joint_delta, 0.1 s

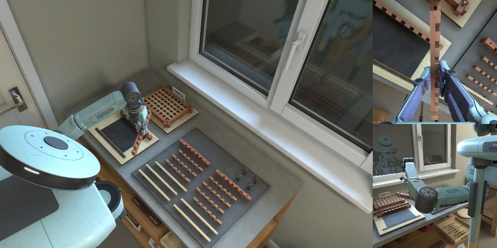R joints -101 94 67 108 79 104 -52, 554 328 140, 11 -1 -99, 67 -74 8, 15. Torso joints 618. Base. Camera 141 -542 1250, 41 52 -75, 81 -58 4

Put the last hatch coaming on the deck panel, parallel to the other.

R463498498504497499442485 B500500500
